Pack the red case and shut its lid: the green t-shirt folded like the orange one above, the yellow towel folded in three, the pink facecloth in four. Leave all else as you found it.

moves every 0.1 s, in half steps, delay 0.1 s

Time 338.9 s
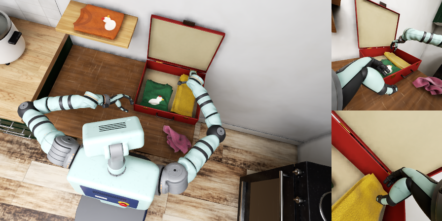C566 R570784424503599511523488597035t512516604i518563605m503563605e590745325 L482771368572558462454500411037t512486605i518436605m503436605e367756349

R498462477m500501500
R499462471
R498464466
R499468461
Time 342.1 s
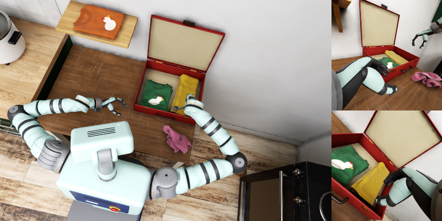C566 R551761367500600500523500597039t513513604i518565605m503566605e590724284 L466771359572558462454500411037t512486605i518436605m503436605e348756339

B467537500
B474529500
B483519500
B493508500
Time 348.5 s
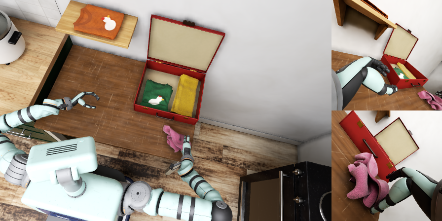C566 R562799324515589543508456589079t512493604i518585606m503586606e573716239 L440764369592532478477499403037t512486605i518436605m503437605e328761323

R500502478
R499504483
R500508486
R500512486
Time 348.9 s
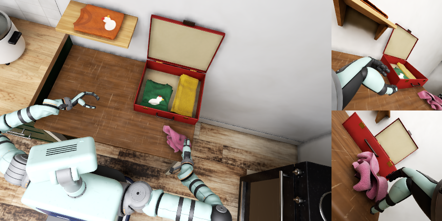C566 R562801320515589543507456589079t512493604i518585606m503586606e573715237 L440764369592532478477499403037t512486605i518436605m503437605e328761323

hold
R498500496
hold
hold
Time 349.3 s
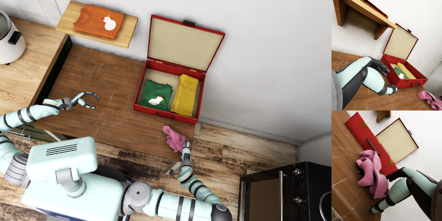C566 R562802319515589543507456589079t512493604i518585606m503586606e573716238 L440764369592532478477499403037t512486605i518436605m503437605e328761323

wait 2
R500498500494500501500t500502500i500497500m500497500
R499496502489498502500t500507502i500498501m500498500
R496496502489498502500t500502500i500501500m500499500
R496496502489498502500t500504500i500497500m500496500
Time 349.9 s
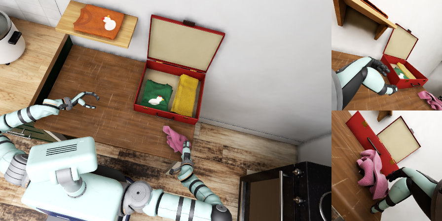C566 R562802319514591539507460591075t512495605i518583606m503584606e573715237 L440764369592532478477499403037t512486605i518436605m503437605e328761323

R496496502486498503500i500497499
R496496502487498501500i500495500m500496500
R496496502489498502500t500503500i500494499m500496500
R497496501488498504500t500503500i500498499m500496500
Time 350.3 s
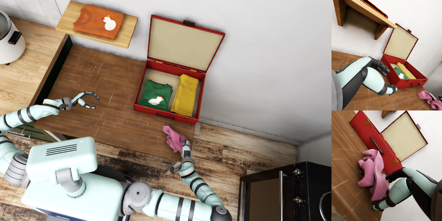C566 R561802320512595530507469595068t512499605i518580606m503580606e572715236 L440764369592532478477499403037t512486605i518436605m503437605e328761323

R497496501489498502500t500503500i500497500m500496500
R496496502489498502500t500503500i500497500m500495500
Rt500503500i500496500
Rt500503500
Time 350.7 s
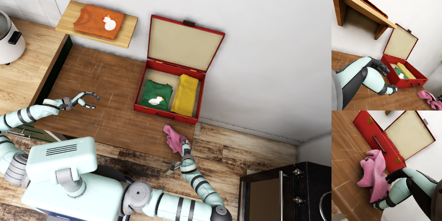C566 R561802320509597522506478597061t513502605i518576606m503576606e572714237 L440764369592532478477499403037t512486605i518436605m503437605e328761323

Rt500506500i500497500m500498499
Rt500500499i500499500m500498500
R498498499t500503500i500497500m500498500
Rt501509500i500493500m500496500
Rt500502500i500499500m500499500
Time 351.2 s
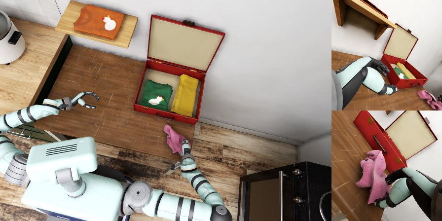C566 R560802320509597521506478597053t513507604i518572605m503572605e572714237 L440764369592532478477499403037t512486605i518436605m503437605e328761323

Rt500508500i500496500m500497500
R498498499t501518497i500488499m500492499
Rt502529493i499480497m500488498
R498498499t502528492i499480496m500487498
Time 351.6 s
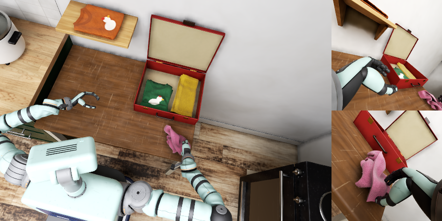C566 R560802321509597521506478597040t513515604i518567606m503568605e572714237 L440764369592532478477499403037t512486605i518436605m503437605e328761323

Rt501517494m500491498
R498498499t500503499i500495499m500497500
Rt499490503i501502500m500504501
R498498499t499482504i501507501m500507502
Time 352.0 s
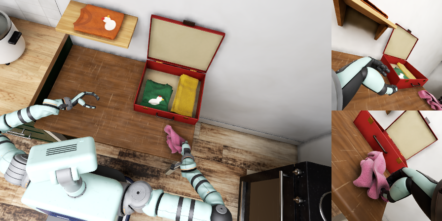C566 R560803321509597521506478597009t514534600i517556604m503556603e573714238 L440764369592532478477499403037t512486605i518436605m503437605e328761323

Rt499482504i501508501m500507502
Rt500484502i500507501m500504501
Rt500494501
Rt500499500i500501500
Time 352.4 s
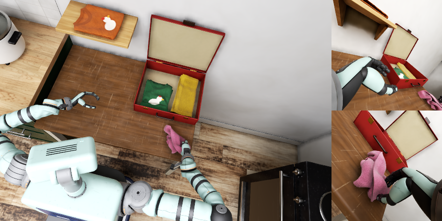C566 R560803321509597521506478597034t513516605i518563605m503563605e573714238 L440764369592532478477499403037t512486605i518436605m503437605e328761323

Rt500504500i500497500m500498500
Rt500508499
R498498499t501515497i500492499m500496499
Rt502522494i500487497m500493498
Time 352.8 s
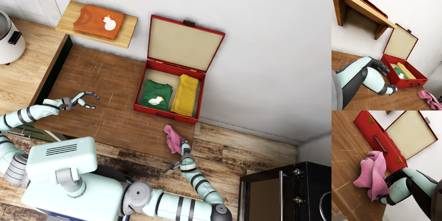C566 R560803321509597521506478597028t513520604i518561605m503561605e573714238 L440764369592532478477499403037t512486605i518436605m503437605e328761323

Rt501517495i500489497
Rt500509497i500493498
Rt500503500i500496499m500497500
hold
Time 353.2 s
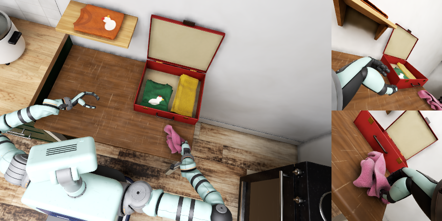C566 R560803321509597521506478597013t514531602i518556604m503557604e573715238 L440764369592532478477499403037t512486605i518436605m503437605e328761323

R499496497t501510497i499491498m500495499
Rt501515495i499488497m500494498
Rt502520491i499485495m501492497
Rt502520491i500484495m501492498
Rt502521490i500483494m501491497
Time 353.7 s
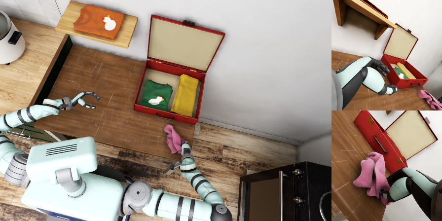C566 R560803321509597521506478597008t514533602i518553604m504553604e573714238 L440764369592532478477499403037t512486605i518436605m503437605e328761323

hold
Rt502522489i499483493m500491497
Ri499482493m500491497
hold
Rt502523489i498482493m500491496
Rm500491496
Rm500490496
Rt502524488i498481492
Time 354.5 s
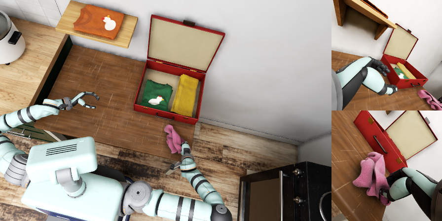C566 R560803321509597521506478597006t514534603i518553605m504552604e573714238 L440764369592532478477499403037t512486605i518436605m503437605e328761323

hold
hold
hold
hold
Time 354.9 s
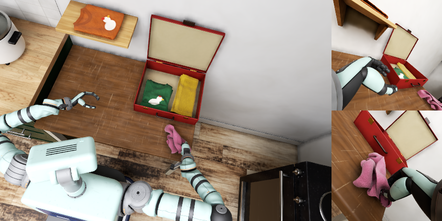C566 R560803321509597521506478597006t512533603i514552604m503551604e573714238 L440764369592532478477499403037t512486605i518436605m503437605e328761323

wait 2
R498470503499500502500
R497444508
R495438508499500502500
R492438509498500503500
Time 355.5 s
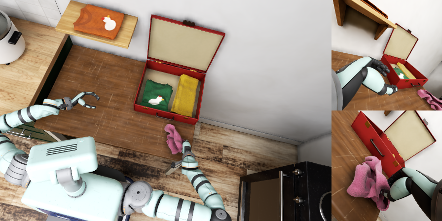C566 R560795322508598520506479598006t512533603i514552604m503551604e571713234 L440764369592532478477499403037t512486605i518436605m503437605e328761323

R490438512498502503500
R489440514498502503500
R490442512
R488444511498500503500
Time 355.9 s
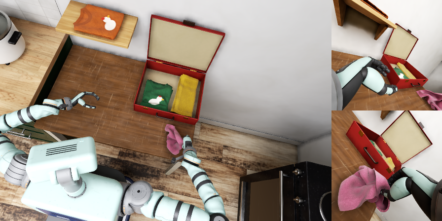C566 R557781325506598518507481598006t512533603i514552604m503551604e568709230 L440764369592532478477499403037t512486605i518436605m503437605e328761323

R485446512498502503500
R485446512498502503500
R483448513498502503500
R477448514
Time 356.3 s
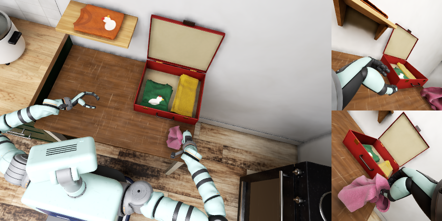C566 R554770328504599516508483598005t512533603i514552604m503551604e568707230 L440764369592532478477499403037t512486605i518436605m503437605e328761323

R474446514497502501500
R471446515496502502500
R469448516496502502500
R468448517
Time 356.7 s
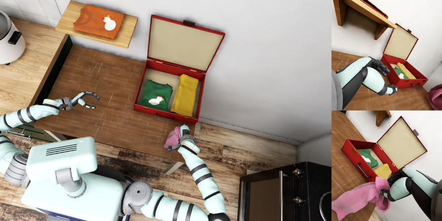C566 R549760332503599514510486599005t512533603i514552604m503550604e569707232 L440764369592532478477499403037t512486605i518436605m503437605e328761323

R464450520499502502500
R462452519496502502500
R460454518496502502500
R459454516496502502500
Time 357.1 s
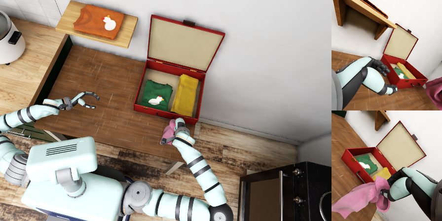C566 R541749336503599511511489599005t512533603i514552604m503550604e571708240 L440764369592532478477499403037t512486605i518436605m503437605e328761323

R456458517
R456462517497502501500
R459466516497502501500
R459468516497502501500
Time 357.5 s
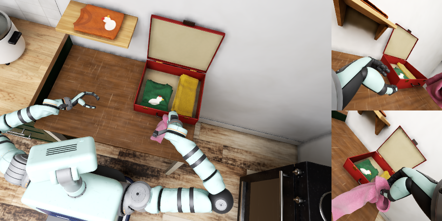C566 R530740340502600508513492599005t512533603i514552604m503550604e573709256 L440764369592532478477499403037t512486605i518436605m503437605e328761323

R457470515499502502500e493490560
R455472514499502502500
R454474513497504501500
R453474518497504501500
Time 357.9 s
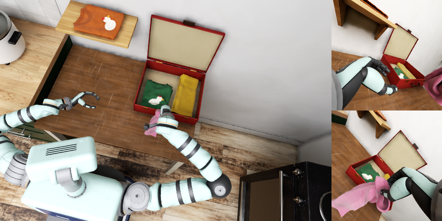C566 R522735344501600507514493599005t512533603i514551604m503550604e572707265 L440764369592532478477499403037t512486605i518436605m503437605e328761323

R453476518
R450476516499502502500
R448476514497504501500
R448478514497504501500
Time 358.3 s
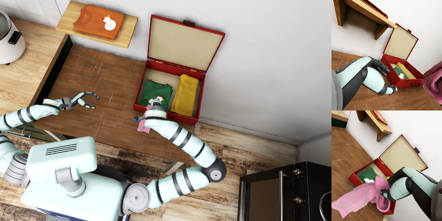C566 R510730348501600504517496598005t512533603i514551604m503550604e566702282 L440764369592532478477499403037t512486605i518436605m503437605e328761323

R447480516
R446480518499502502500
R444482517497504501500
R444484514497504501500
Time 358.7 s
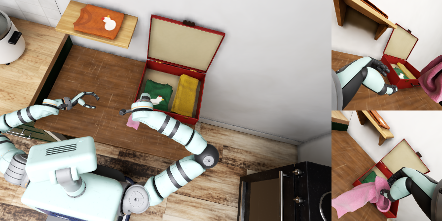C566 R497726353501600502520498598005t512533603i514551604m503550604e557697293 L439764369592532478477499403037t512486605i518436605m503437605e328761323

R443486516499504502500t505525487i503482493
R443488516499504502500
R441490515m500491496
R444492514497502501500t503526487i499482492
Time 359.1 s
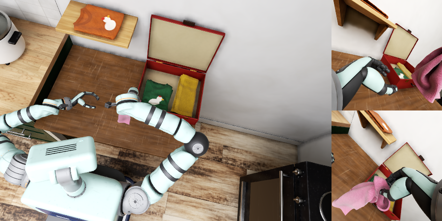C566 R484724357500600501522499598005t514532603i519550605m504550604e546692302 L439764369592532478477499403037t512486605i518436605m503437605e328761323

R467494507
R490496501
R502496497502500501500
hold
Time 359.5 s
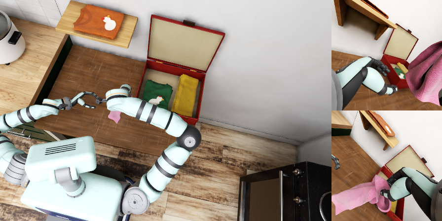C566 R480724358500600499523500597005t511532603i514551604m502550604e542690304 L439764369592532478477499403037t512486605i518436605m503437605e328761323

hold
hold
hold
hold
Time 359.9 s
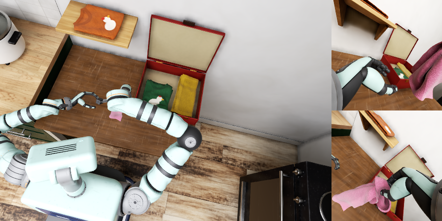C566 R480724358500600500523500597005t511532603i514551604m502550604e542690304 L439764369592532478477499403037t512486605i518436605m503437605e328761323

hold
hold
hold
hold
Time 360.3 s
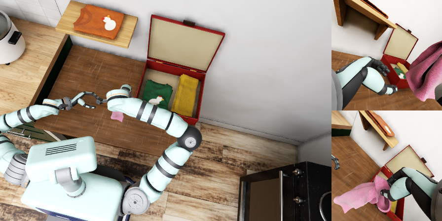C566 R480724358500600500523500597005t511532603i514551604m502550604e542690304 L439764369592532478477499403037t512486605i518436605m503437605e328761323

hold
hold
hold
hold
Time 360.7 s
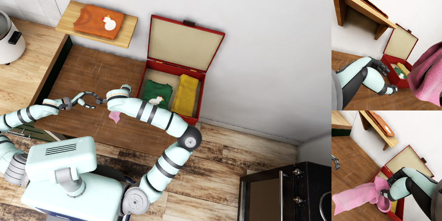C566 R480724358500600500523500597005t511532603i514551604m502550604e542690304 L439764369592532478477499403037t512486605i518436605m503437605e328761323

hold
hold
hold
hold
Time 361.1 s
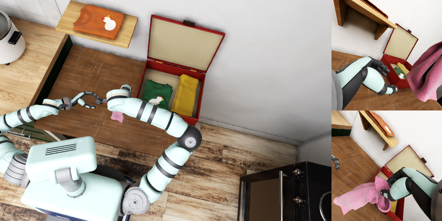C566 R480724358500600500523500597005t511532603i514551604m502550604e542690304 L439764369592532478477499403037t512486605i518436605m503437605e328761323

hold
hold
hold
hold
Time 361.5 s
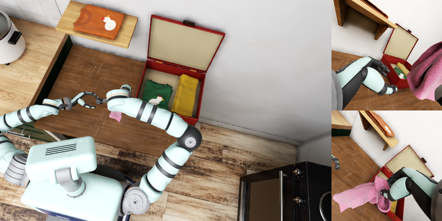C566 R480724358500600500523500597005t511532603i514551604m502550604e542690304 L439764369592532478477499403037t512486605i518436605m503437605e328761323

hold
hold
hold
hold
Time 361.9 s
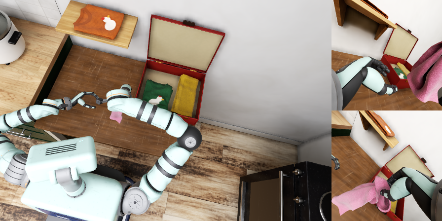C566 R480724358500600500523500597005t511532603i514551604m502550604e542690304 L439764369592532478477499403037t512486605i518436605m503437605e328761323

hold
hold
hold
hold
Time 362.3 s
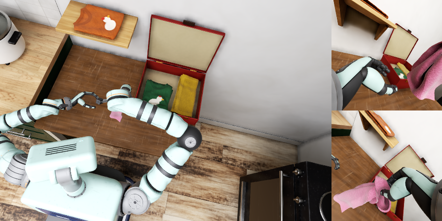C566 R480724358500600500523500597005t511532603i514551604m502550604e542690304 L439764369592532478477499403037t512486605i518436605m503437605e328761323

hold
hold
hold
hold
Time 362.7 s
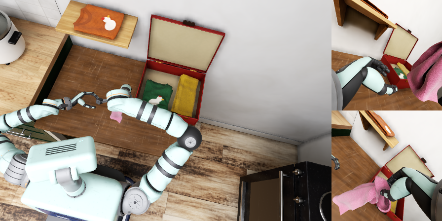C566 R480724358500600500523500597005t511532603i514551604m502550604e542690304 L439764369592532478477499403037t512486605i518436605m503437605e328761323

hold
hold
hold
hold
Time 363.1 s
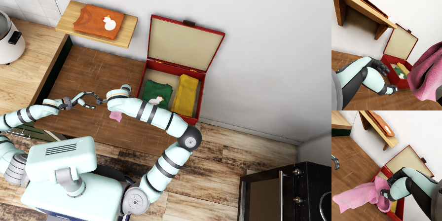C566 R480724358500600500523500597005t511532603i514551604m502550604e542690304 L439764369592532478477499403037t512486605i518436605m503437605e328761323

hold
R499496497500488500500
R499496497500478500500
R499496497500474500500
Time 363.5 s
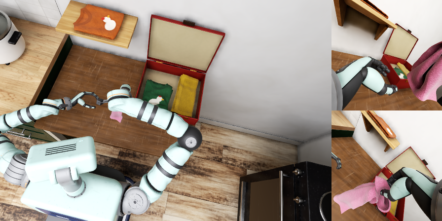C566 R480723358500600500517500599005t511532603i514551604m502550604e543691304 L439764369592532478477499403037t512486605i518436605m503437605e328761323

R499496497502472501500
R499496497502472501500
R499496497500472500500
R499496497500472500500m501491497
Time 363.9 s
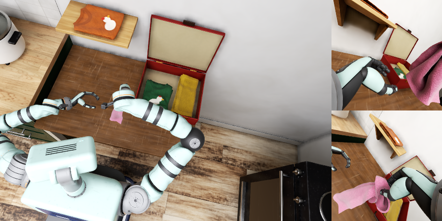C566 R479723358500600500493500600005t512533603i514551605m502549604e547697305 L439764369592532478477499403037t512486605i518436605m503437605e328761323

R498496496500474500500
R498496496500474500500i503481492
R497496498499472502500
R498496499499472502500t503527486
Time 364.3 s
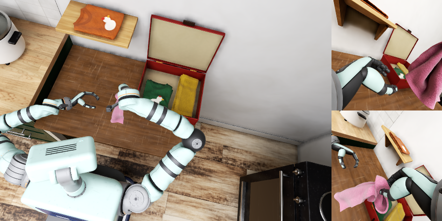C566 R478723358500600500472500596004t514533603i514551605m502548604e550702306 L439764369592532478477499403037t512486605i518436605m503437605e328761323

R499496497500472500500
R499496497500472500500
R498496496500474500500
R498496496500474500500
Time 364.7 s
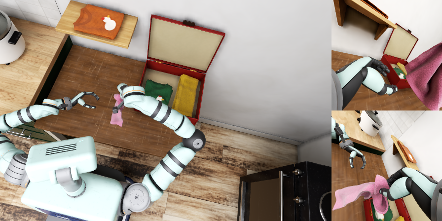C566 R478723358500600500455500589004t515533603i515551605m502548604e551706307 L439764369592532478477499403037t512486605i518436605m503437605e328761323

R499496497500472500500i502480492
R498496499500472500500m501492496
R497496498500472500500e496524514
R498496496500472500500i501480491m501491496
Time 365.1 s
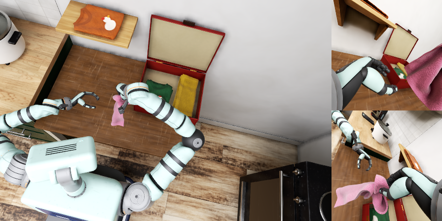C566 R477722358500600500437500578003t516534603i516551605m503548604e551709308 L439764369592532478477499403037t512486605i518436605m503437605e328761323

R499496497500474500500
R499494497500474500500
R498496496500472500500
R498496496500472500500
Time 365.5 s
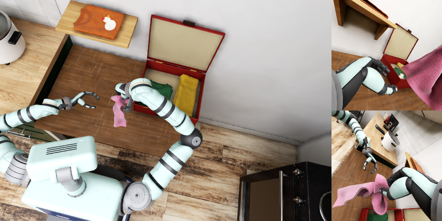C566 R477722358500600500421500561003t517534603i515551605m502547604e550714311 L439764369592532478477499403037t512486605i518436605m503437605e328761323

R497496498500472500500t500526486
R498496499500472500500
R499496497500474500500
R498496496500474500500
